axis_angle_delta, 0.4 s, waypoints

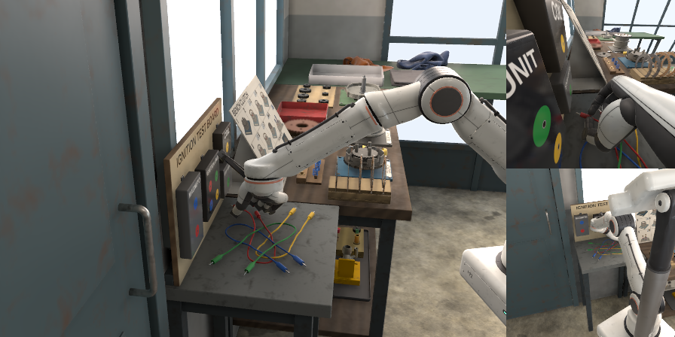R 699 -368 23, 39 -38 -84, -66 -75 3, 0, tips 24 50 155, 26 77 156, 9 64 89, -14 61 80, -31 59 72. Base. Camera 867 906 724, -14 -90 -41, -99 16 -1

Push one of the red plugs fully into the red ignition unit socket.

position: -0.1 3.6 6.5; rotation: 0.62 -0.02 0.78 7.0; gripper: 0.1; thumb: 0.0 0.2 -0.1; index: 0.0 -0.2 -0.1; middle: 0.0 -0.1 0.4; ring: 0.0 -0.1 0.3; little: 0.1 -0.2 0.3
base: 0.0 0.0 0.0
